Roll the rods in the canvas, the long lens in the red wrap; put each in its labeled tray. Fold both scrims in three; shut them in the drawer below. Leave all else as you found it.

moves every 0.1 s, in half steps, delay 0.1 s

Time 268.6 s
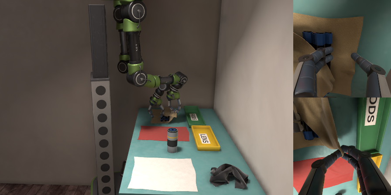C517 R553649665521598499598479495000t500493646i512505647m488504648e486579620 L520666688508600499401508511044t500531646i512470646m488470646e461579725

R498500499 L498504499
L501508498
L501510498
L501514498i500499501
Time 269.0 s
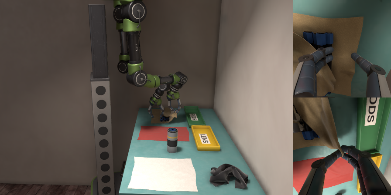C517 R552649665521598499598479495000t500493646i512505647m488504648e486579620 L520667688509600499401509511043t500531646i512471646m488471646e462579725

Li500498501m500498501
hold
Lm500498501
hold
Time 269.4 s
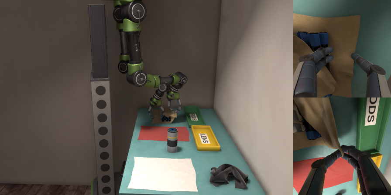C517 R553649665521598499598479495000t500493646i512505647m488504648e486579620 L520668688508600499401508511043t500531646i512470647m488471646e462579724

Lm500497501
hold
hold
hold
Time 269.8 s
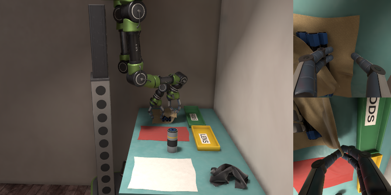C517 R552649665521598499598479495000t500493646i512505647m488504648e486579620 L520668688508600499401508511044t500531646i512470647m488470647e462579724

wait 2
L498502499m500497500
Lt500500499
hold
L500502500
L500502500
hold
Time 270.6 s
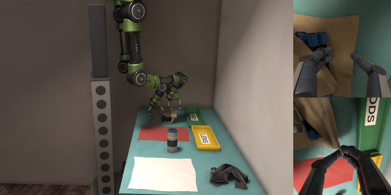C517 R553649665521598499598479495000t500493646i512505647m488504648e486579620 L520669687508600499401508511044t500531645i512470647m488470647e463579724

Lt500500501
hold
Lt500501501
hold
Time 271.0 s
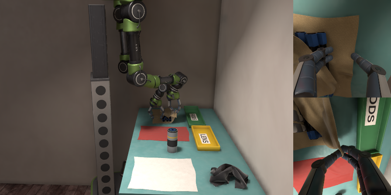C517 R553649665521598499598479495000t500493646i512505647m488504648e486579620 L520669687508600499401508511044t500531645i512470647m488470647e463579724

Lm500499501
hold
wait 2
Li500487500m500488500
Li500483501m500483501
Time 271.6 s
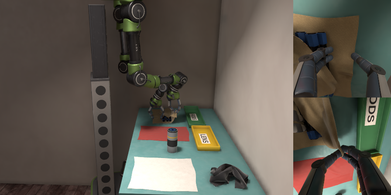C517 R553649665521598499598479495000t500493646i512505647m488504648e486579620 L520669687508600499401508511044t500531645i512470647m488470647e463579724

Li500483501m500483501
Li500483499m500483499
Li500485499m500483499
Li500488499m500483498
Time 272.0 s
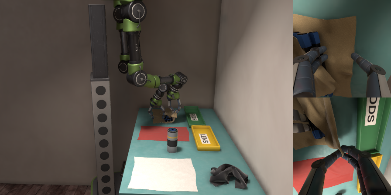C517 R553649665521598499598479495000t500493646i512505647m488504648e486579620 L520669687508600499401508511063t500531645i512449647m488453648e463579724

Li500492500m500483497
Li500494500m500483496
Lm500484496
Lm500489498
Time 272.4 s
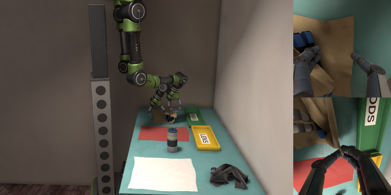C517 R553649665521598499598479495000t500493646i512505647m488504648e486579620 L520669687508600499401508511077t500531645i512438647m488436646e463579724

Lm500496500
Lm500502503
Lm500506504
Lm500508504
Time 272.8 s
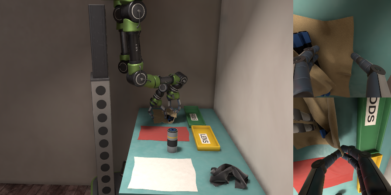C517 R553649665521598499598479495000t500493646i512505647m488504648e486579620 L520669687508600499401508511078t500531645i512437647m488434647e463579724

Lm500510503
Lm500505501
Lm500498498
Lm500495497
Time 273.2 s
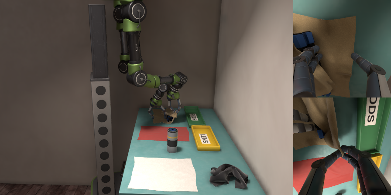C517 R553649665521598499598479495000t500493646i512505647m488504648e486579620 L520669687508600499401508511074t500531645i512437647m488442650e463579724

hold
Lm500492497
Lm500489496
L497496501500500500500m500487496
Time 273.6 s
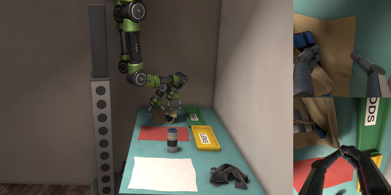C517 R553649665521598499598479495000t500493646i512505647m488504648e486579620 L520669687508600499401508511076t500531645i512437647m488438647e463579724

L496486500m500488496
L490480502m500493498
L482476506m500502501
L479480509m500508503
